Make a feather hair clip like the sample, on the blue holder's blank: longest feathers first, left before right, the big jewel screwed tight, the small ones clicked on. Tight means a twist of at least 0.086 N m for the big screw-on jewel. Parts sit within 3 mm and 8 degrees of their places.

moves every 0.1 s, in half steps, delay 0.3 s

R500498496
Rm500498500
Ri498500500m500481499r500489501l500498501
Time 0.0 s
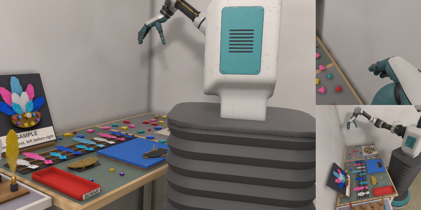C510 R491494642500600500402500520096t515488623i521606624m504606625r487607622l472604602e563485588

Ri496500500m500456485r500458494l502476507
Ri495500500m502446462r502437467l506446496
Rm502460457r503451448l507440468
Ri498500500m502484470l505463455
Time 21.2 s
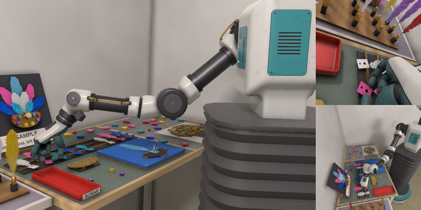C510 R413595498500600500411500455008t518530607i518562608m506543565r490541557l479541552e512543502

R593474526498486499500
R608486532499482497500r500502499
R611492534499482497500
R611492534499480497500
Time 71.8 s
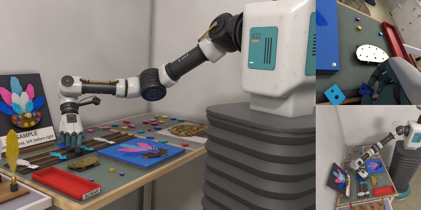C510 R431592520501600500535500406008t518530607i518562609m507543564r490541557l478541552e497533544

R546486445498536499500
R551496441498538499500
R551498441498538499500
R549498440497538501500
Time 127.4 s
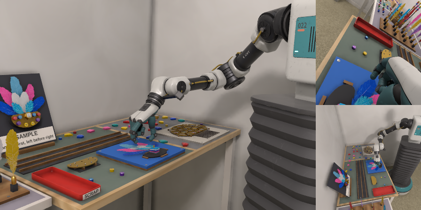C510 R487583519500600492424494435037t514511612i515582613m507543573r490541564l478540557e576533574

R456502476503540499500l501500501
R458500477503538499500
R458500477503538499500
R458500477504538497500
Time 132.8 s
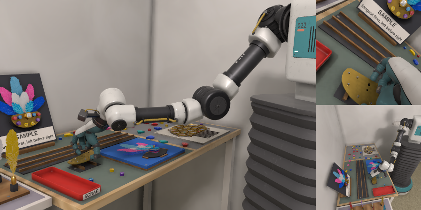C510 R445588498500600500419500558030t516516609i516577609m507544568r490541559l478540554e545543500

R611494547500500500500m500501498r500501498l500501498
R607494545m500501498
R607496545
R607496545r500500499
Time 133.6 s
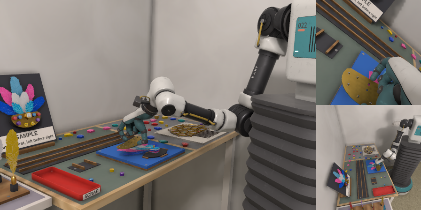C510 R486583516499600500419500558030t516516609i516577609m507545563r490543556l478542551e581560521

R548514520
R525516509
hold
R501500498500502500500
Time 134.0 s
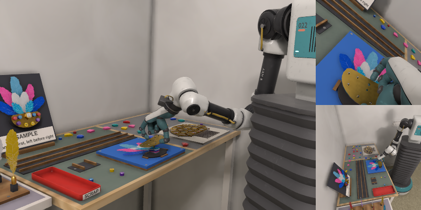C510 R501584523499600500419500558030t516516609i516577609m507545563r490543556l478542551e595560531

hold
hold
R501498498
hold
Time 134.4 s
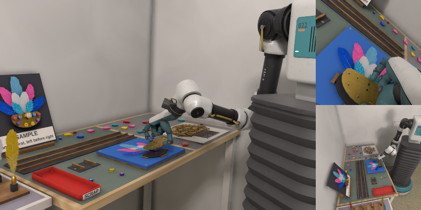C510 R502585523500600500419500559030t516516609i516577609m507545563r490543556l478542551e596560532

hold
R499500497
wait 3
R501498498494498503500
R502498501483496514500
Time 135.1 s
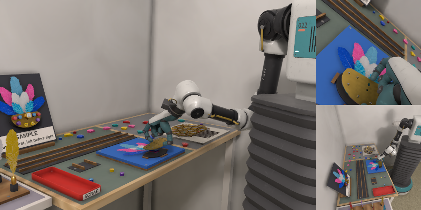C510 R502586523500600500419500559030t516516609i516577609m507545563r490543556l478542551e596560532

R503500504481496514500
R504504502487498511500
R501508498
R500510496499500502500
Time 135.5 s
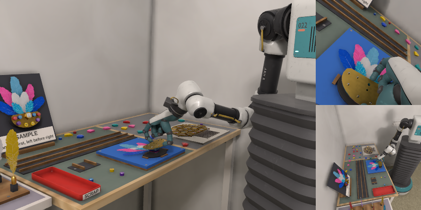C510 R502586523493599491418500557030t516516609i516577609m507545563r490543556l478542551e600558540

R500510496
R501510498
R500506500
R500502500
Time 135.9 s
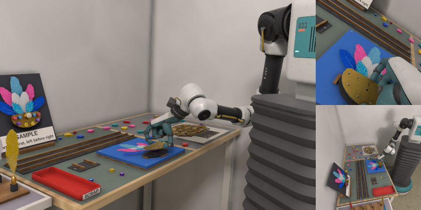C510 R502588523491599488418499557030t516516609i516577609m507545563r490543556l478542551e602557541

hold
hold
Rt500506497i500495498
Rt500506497i500496498
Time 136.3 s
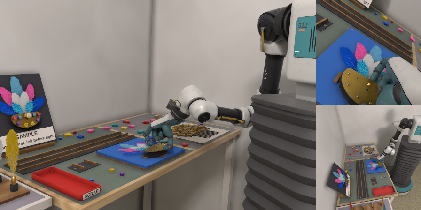C510 R502590523491599488418499557027t516518609i517574608m507545563r490543556l478542551e602557541

Rt501506497i501495498
Rt501508498
Ri501495499
Rt500506498i500497499l501500500
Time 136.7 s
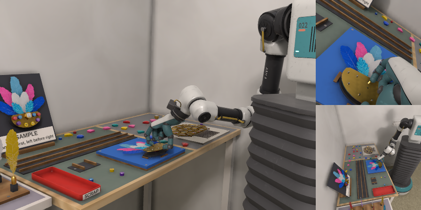C510 R503590523491599488418499557024t516519607i517572607m507545563r491543556l477542551e602557541

Rt501505499i500498500m500499501r499500501l501499501
Rm500499503r499500502l501499502
Rt501505498i501497499r499500502
Rt501506498m500500502r500500502
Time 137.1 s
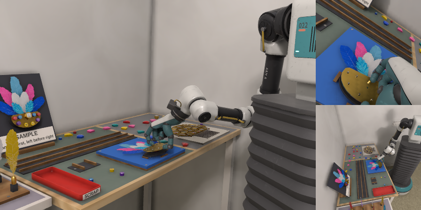C510 R503589523491599488418499557024t516519607i517572607m507545563r490542556l477541551e602557541

Rm500500501l502500501
Rm500500501
hold
Rl501500500
hold
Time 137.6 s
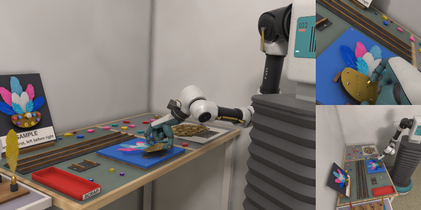C510 R503589524491599488418499557024t516520607i517572607m507544567r490542559l477540554e602557541

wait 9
R497496496t500504499i500498500m500500502r500499502l501500501
Rt500499501i499503502m500499504r500499504l502499503
Rt499495502i498508503m500500506r500498506l501499504
R496486498t499494502i498508503m500500505r500499505l501499504
R499472497t499495501
R501458498
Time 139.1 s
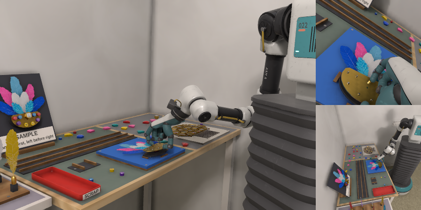C510 R502589523491599488418499557027t516518608i516575609m507543571r490541563l478539557e602557541

R501454498
R499468497
hold
hold
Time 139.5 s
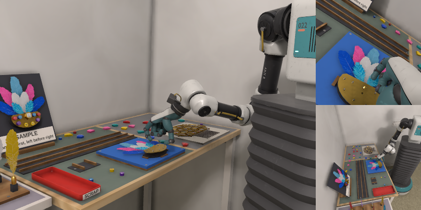C510 R502582524491599488418499557034t515513609i515580611m507544574r490540566l478539559e600556543

hold
hold
hold
R499496497
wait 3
Rt500500501i500501501
Rt501496507i499506508
Rt502488513i499516513
Rt501481512i500520510
Rt498481506i501515504
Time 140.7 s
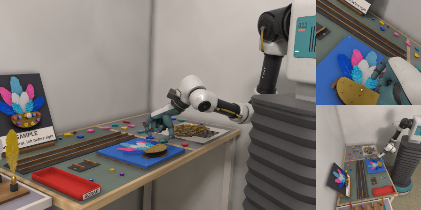C510 R502581523491599488418499557035t515513610i515581612m507544574r490540566l478539559e599557543

Rt501487501i501508500
Rt499494500
hold
Rt499500500
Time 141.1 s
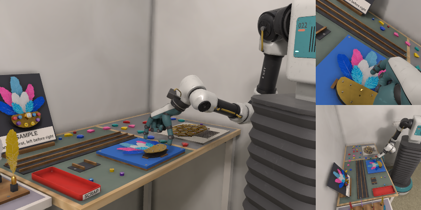C510 R502581523491599488418499557068t515491624i515604624m507544574r490540566l478539559e599557543

hold
hold
hold
hold
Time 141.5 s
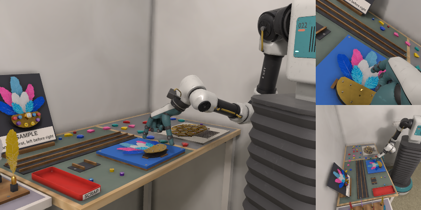C510 R502581523491599489418499557072t515488623i515606623m507544574r490540566l478539559e599557543

R499488497t500505501i500490502
R499480497t500512501i500482502
R501482498t500512501i500484501
Rt500512500i500488500
Rt500512500i500488500
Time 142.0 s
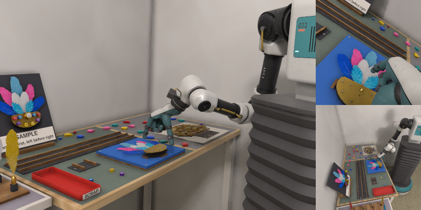C510 R502579523491599488418499557065t515491624i515599625m507544574r490540566l478539559e598556543

Rt500512500i500488500
Rt500512500i500493500
Rt500511500i500495500
Rt500501500 B500498497
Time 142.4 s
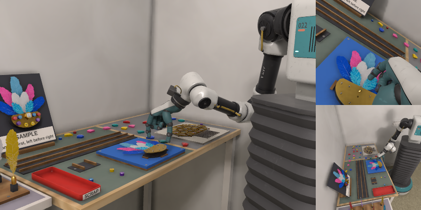C510 R502578523491599488418499557040t515507624i515580625m507544574r490540566l478539559e598556543

Rt500504499i501491499m500500498r500500498l501501498 B498491489
Rt500499500i500499500m500500501r499500500l501500500 B496481478
Rt500505499i500496499m499500500 B495473467
Rt500499500i500503500m499500501r500500501l500500501 B494466458
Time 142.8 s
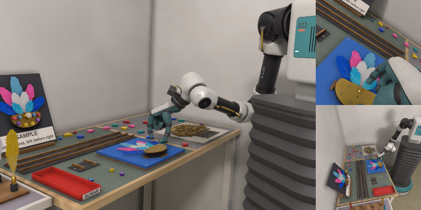C510 R502578524491599489418499557027t515517624i515573625m507544574r490540566l478539559e598556545

Rt500504500i500497500 B493461453
Rt500507499i500494499m500500497r500500497l500500498 B492458450
Rt501511498i501490498 B491458449
Rt500499501i500505501m500500502r500500501l500500501 B491460451
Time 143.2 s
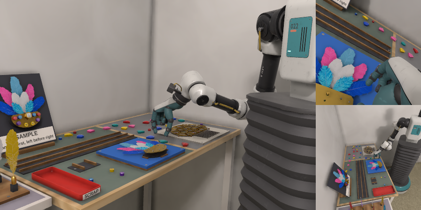C510 R506578549490599490425499566023t515519624i515571625m506544574r490540566l479539559e604556561

Rm500500502r500500502 B493465456
Rm500500502r500500502 B494471464
Rm500500501 B496477473
B498486483
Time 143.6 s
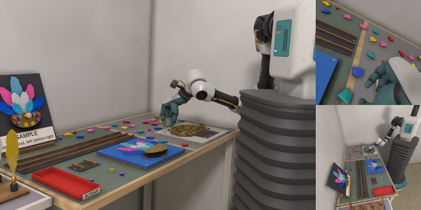C510 R515578583489599491435500576016t516525624i516568625m506543573r490540565l479539559e614556579

hold
hold
hold
hold
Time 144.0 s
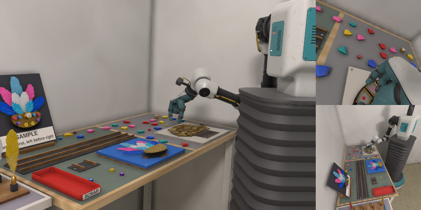C510 R522578598488599492441500581022t515521625i516573626m506543574r490540566l478539560e618557584

hold
hold
hold
hold
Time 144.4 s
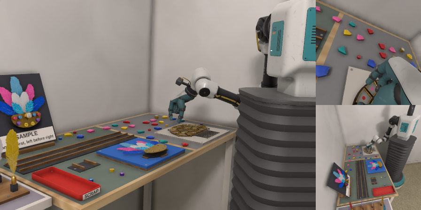C510 R521578597488599492441499581022t515521625i516573626m506543574r490540566l478539560e618556585

hold
R485498519507490492500
R470500543512480486500
R456500560513474484500
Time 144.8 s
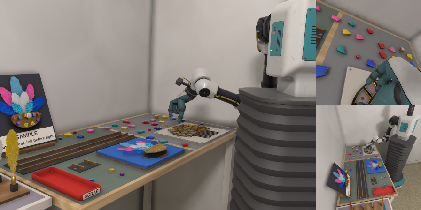C510 R521578597488599492441499581022t515521625i516573626m506543574r490540566l478539560e618556585

R450500566510474485500
R442498576507474492500
R438498584504476497500
R440498592502480501500
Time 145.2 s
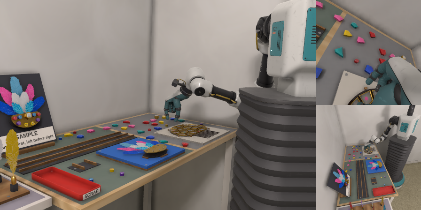C510 R515579607498600498430500571022t515521625i516573626m506543574r490540566l478539560e610550600

R449498600499486502500
R461498604499490502500
R472498605501492503500
R481498608
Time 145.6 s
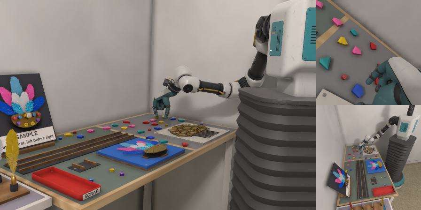C510 R503579625501600500419501559022t515521625i516573626m506543574r490540566l478539560e603538616

R490498609502498501500
R499498609
R506500609
R514498608502504501500
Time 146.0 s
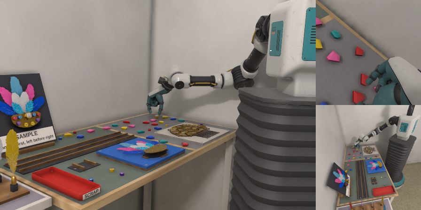C510 R498580648500600500417500555022t515521625i516573626m506543574r490540566l478539560e598528625

R520500605502508501500
R522510585
R517524564500504500500
R510536535
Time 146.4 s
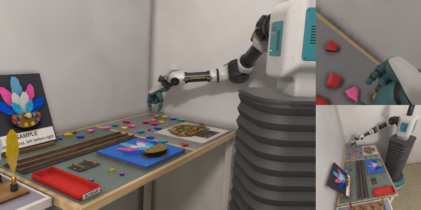C510 R499580671500600500418500557022t515521625i516573626m506543574r490540566l478539560e594522628

R504536509
R503522499
hold
R502496496
